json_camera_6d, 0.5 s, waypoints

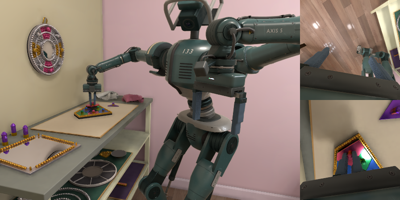R -368 17 1433, -3 97 23, 98 -1 19, 14. L 157 52 547, -3 97 23, -56 -20 80, 110. Base. Camera 407, 3 -97 -23
{"right": {"position": [-0.368, 0.017, 1.433], "rotation": [-0.189, -0.235, 0.953, 0.981, -0.012, 0.192], "gripper": 0.014}, "left": {"position": [0.157, 0.052, 0.547], "rotation": [-0.829, 0.104, -0.550, -0.559, -0.205, 0.804], "gripper": 0.110}, "base": [0.000, 0.000, 0.000]}

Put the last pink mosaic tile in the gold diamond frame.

{"right": {"position": [-0.368, 0.026, 1.434], "rotation": [-0.188, -0.235, 0.954, 0.982, -0.012, 0.191], "gripper": 0.009}, "left": {"position": [0.158, 0.052, 0.547], "rotation": [-0.829, 0.104, -0.550, -0.559, -0.205, 0.804], "gripper": 0.110}, "base": [0.000, 0.000, 0.000]}
